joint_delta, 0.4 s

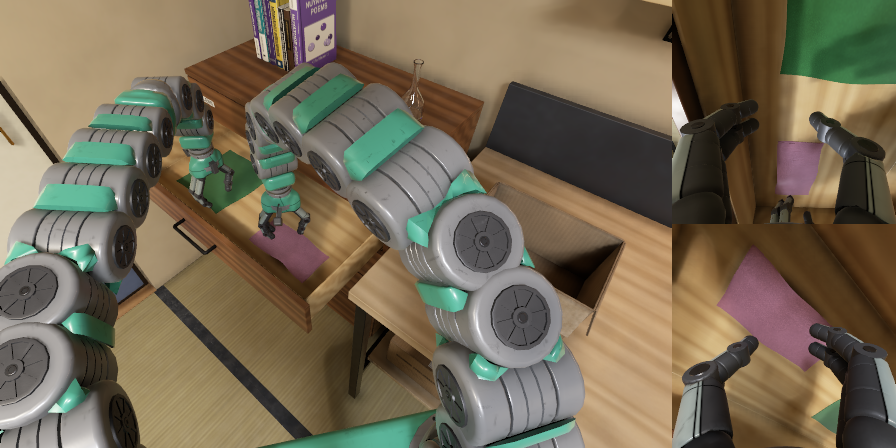R joints -4 18 -14 18 21 17 -69, 651 -1 741, 0 0 -100, 12 99 0, 56, tips 0 -38 146, 12 36 147, -12 36 147. L joints 15 25 -12 6 6 27 137, 809 174 753, -1 0 -100, 62 -78 0, 56, tips 0 37 146, 12 -36 146, -12 -36 147. Camera 26 -15 1488, 64 -12 -76, -19 -98 0

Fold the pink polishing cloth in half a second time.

R523514486471479520725501t500500500i500501500m500500500 L500500500501500499500501t500500500i500500500m500499500
